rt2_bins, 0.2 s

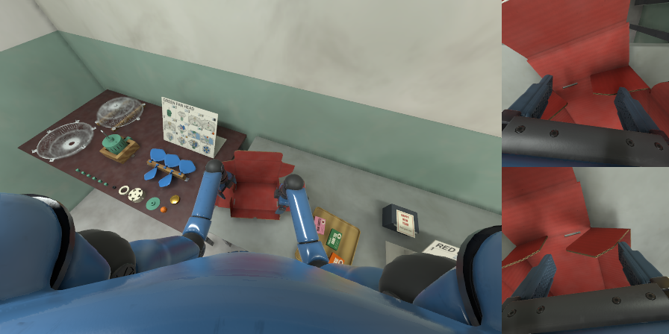R 414 -118 93, 1 12 -99, -100 6 0, 94. L 476 152 81, 2 -15 -99, 87 -48 9, 94. Base. Camera 95 4 911, 54 4 -84, 7 -100 0

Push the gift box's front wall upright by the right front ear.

0 141 127 128 128 128 128 27 128 128 128 128 128 128 0 128 128 128
